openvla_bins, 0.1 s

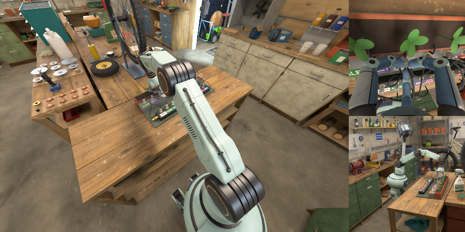R -105 -170 836, 21 54 82, 96 -27 -7, 10, tips 0 -14 132, 11 6 131, -11 6 131. Base. Camera 1510, 0 -63 -78

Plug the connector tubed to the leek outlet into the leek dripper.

126 125 122 128 128 128 50 128 128 128 128 128 128 127 129 128 128 128 128
